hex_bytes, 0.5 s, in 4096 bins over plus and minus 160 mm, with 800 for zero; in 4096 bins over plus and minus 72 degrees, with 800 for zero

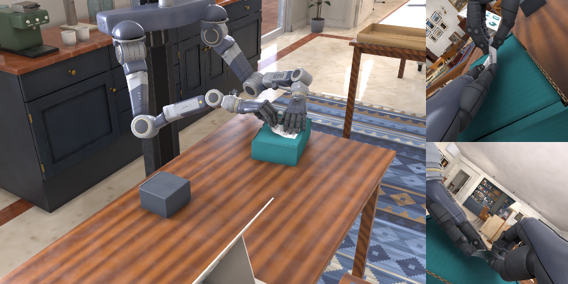R 207 726 1485, 64 72 -26, 67 -69 -27, 0, tips 16 43 123, 21 55 125, 5 55 123, -12 51 121, -28 55 110. L 284 803 1549, -7 96 -26, 27 27 92, 33, tips 55 -104 75, 27 -147 92, 5 -156 99, -18 -147 95, -39 -121 88. Base. Camera 1596, -1 48 88, 100 3 0

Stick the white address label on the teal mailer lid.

800800800800800800DA47F772C8158028AD81880089D80A8008A67FF7F7887800800800800800800800D3D8008008007F883C8458008268277F88087FB7FF7F27F9800800800
